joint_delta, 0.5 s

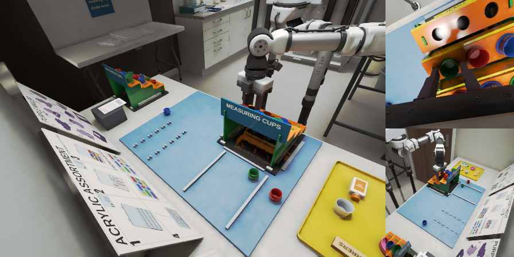R joints -71 97 82 133 -101 -92 -46, 586 25 142, 0 0 -100, 28 96 0, 44. Torso joints 671. Base. Camera 1145 234 554, -56 -51 -66, -61 79 -9

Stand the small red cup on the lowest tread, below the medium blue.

R502552415352420426620508 B500500500
